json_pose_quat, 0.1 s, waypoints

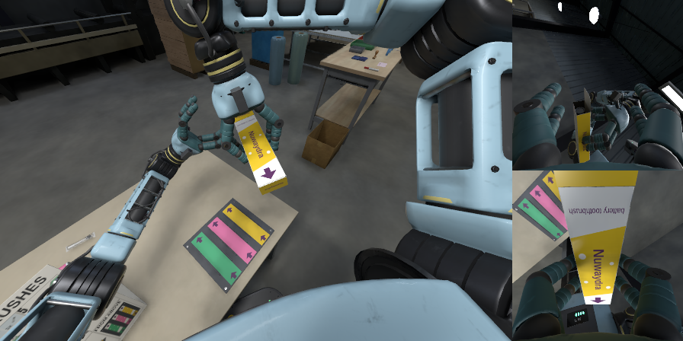R 369 -116 1328, -27 -24 -93, -5 -96 26, 46, tips 19 -31 131, 19 31 131, -19 31 131, -19 -31 131. L 528 -51 1307, -6 -78 62, 6 62 79, 101, tips 19 59 131, 19 -58 131, -19 -59 131, -19 59 131. Base. Head -20 50. Camera 127 -26 1564, 60 -22 -77, -34 -94 0
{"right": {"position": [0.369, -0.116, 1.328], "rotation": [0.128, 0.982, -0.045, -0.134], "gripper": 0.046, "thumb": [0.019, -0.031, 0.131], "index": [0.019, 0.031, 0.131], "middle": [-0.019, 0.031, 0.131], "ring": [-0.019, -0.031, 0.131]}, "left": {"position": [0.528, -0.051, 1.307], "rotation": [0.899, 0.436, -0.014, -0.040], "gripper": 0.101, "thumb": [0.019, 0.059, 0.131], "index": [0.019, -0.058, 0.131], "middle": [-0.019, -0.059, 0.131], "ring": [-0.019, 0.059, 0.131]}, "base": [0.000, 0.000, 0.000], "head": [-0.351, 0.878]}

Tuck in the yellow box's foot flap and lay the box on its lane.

{"right": {"position": [0.360, -0.115, 1.331], "rotation": [0.127, 0.982, -0.036, -0.138], "gripper": 0.032, "thumb": [0.019, -0.022, 0.129], "index": [0.019, 0.017, 0.128], "middle": [-0.019, 0.017, 0.128], "ring": [-0.019, -0.018, 0.128]}, "left": {"position": [0.539, -0.079, 1.329], "rotation": [0.922, 0.378, 0.021, -0.077], "thumb": [0.018, 0.059, 0.131]}, "base": [0.000, -0.001, -0.001], "head": [-0.349, 0.877]}
